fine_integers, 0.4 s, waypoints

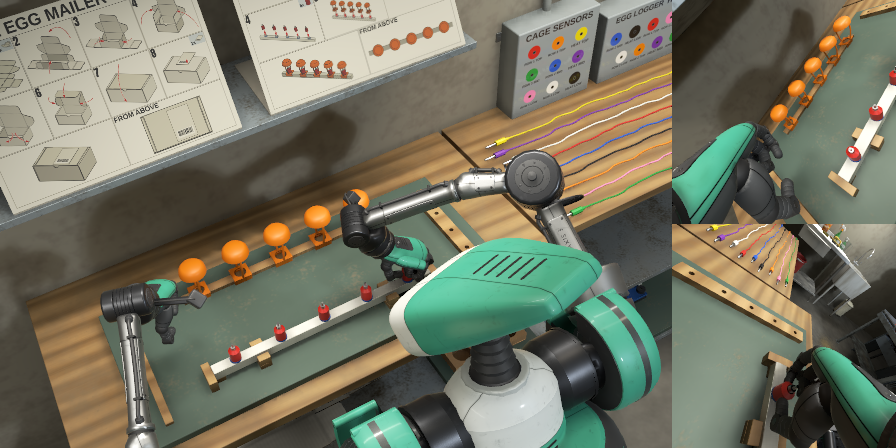R 499 -75 62, 0 2 -100, -23 -97 -2, 8, tips 17 31 106, 18 63 108, 6 45 63, -10 43 56, -22 42 50. L 534 389 181, 0 1 -100, -90 44 0, 17, tips 17 -25 106, 17 -70 108, 6 -44 74, -10 -40 66, -21 -39 59. Base. Camera -423 447 1306, 65 -27 -71, -46 -88 -9
49888,-7522,6207,-31004,3691,1,814,1712,3072,10629,1769,6318,10781,606,4455,6310,-1029,4257,5591,-2179,4180,5047,53382,38896,18100,-16649,26617,101,1690,1673,-2477,10626,1690,-6968,10766,635,-4367,7378,-975,-4030,6593,-2145,-3931,5927,0,0,0

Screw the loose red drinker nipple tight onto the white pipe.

49922,-7436,6153,-30997,3629,84,1392,1628,2576,10632,1795,6749,10794,607,4463,6312,-1036,4133,5587,-2132,4181,5033,53425,38899,18067,-16651,26622,105,1689,1705,-2475,10627,1695,-6997,10756,636,-4368,7389,-984,-4065,6522,-2101,-3911,5931,0,-1,-2
